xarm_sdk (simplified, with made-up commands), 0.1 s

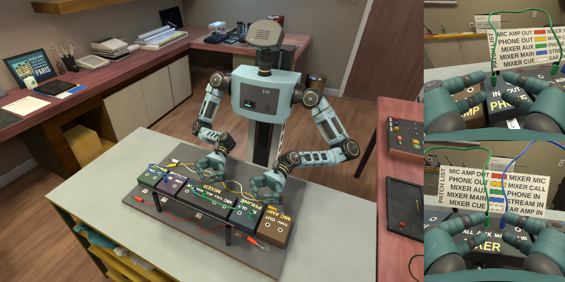R 611 -25 114, 99 7 -12, 8 -99 10, 22, tips 19 -19 110, 19 19 109, -19 19 109, -19 -19 109. L 611 188 116, 97 -22 -13, -23 -97 -3, 22, tips 19 19 110, 19 -19 109, -19 -19 109, -19 19 110. Base. Camera 1132 319 777, -68 -40 -61, -48 88 -4
right.set_servo_cartesian([610.8, -24.7, 114.0, 140.4, -81.3, 44.0])
right.set_gripper_position(166)
right.move_thumb(18.6, -19.2, 109.5)
right.move_index(18.6, 18.9, 109.3)
right.move_middle(-18.6, 19.5, 109.4)
right.move_ring(-18.6, -19.0, 109.4)
left.set_servo_cartesian([610.8, 188.0, 115.9, -164.7, -82.4, -28.5])
left.set_gripper_position(170)
left.move_thumb(18.6, 19.1, 109.5)
left.move_index(18.6, -19.5, 109.3)
left.move_middle(-18.6, -19.2, 109.5)
left.move_ring(-18.6, 19.3, 109.5)
base.move(0.0, 0.0, 0.0)

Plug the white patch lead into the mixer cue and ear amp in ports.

right.set_servo_cartesian([575.5, -63.8, 124.8, 143.5, -66.3, 52.1])
right.move_thumb(18.6, -19.8, 109.6)
right.move_index(18.6, 18.7, 109.4)
right.move_middle(-18.6, 19.7, 109.2)
right.move_ring(-18.6, -19.4, 109.3)
left.set_servo_cartesian([571.3, 192.9, 126.1, -161.3, -66.0, -39.6])
left.set_gripper_position(169)
left.move_thumb(18.6, 19.6, 109.7)
left.move_index(18.6, -19.3, 109.3)
left.move_middle(-18.6, -19.5, 109.4)
left.move_ring(-18.6, 19.8, 109.4)
base.move(-0.1, 0.1, 0.0)
